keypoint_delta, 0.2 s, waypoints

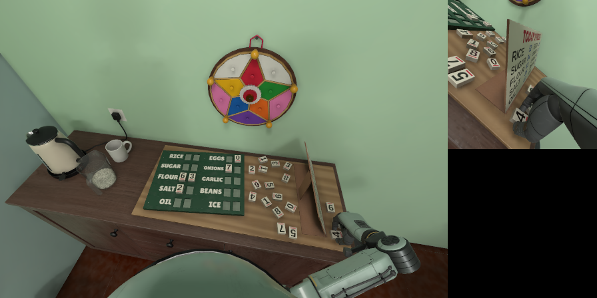R 436 797 265, 0 100 1, 6 -1 100, 12, tips 20 35 148, 21 79 150, 8 53 86, -13 48 76. Base. Head -16 49. Camera 832, 0 75 66, 100 0 0

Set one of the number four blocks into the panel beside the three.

R500489500501500512500500488t501512497i502488497m500500496r500500497 B500500500
